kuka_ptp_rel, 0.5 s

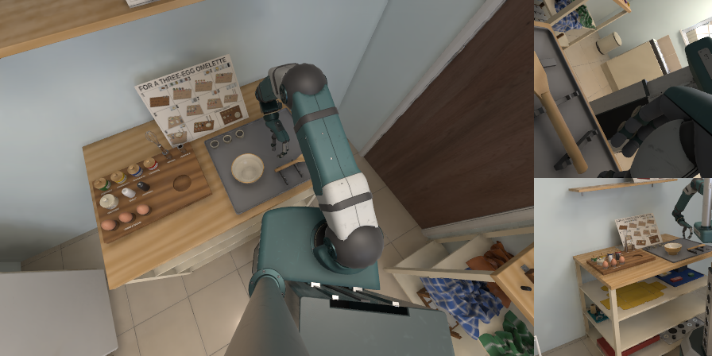R joints -25 63 77 91 154, 441 176 977, -36 12 -92, -69 -70 18, 28, tips 15 26 124, 22 68 125, 4 68 126. Torso joints 800. Base. Camera -2 179 1727, 39 4 -92, 10 -100 0

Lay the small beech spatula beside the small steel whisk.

PTP_REL {A1 5.85, A2 10.52, A3 -11.42, A4 14.00, A5 7.84}
GRIP(28.2)
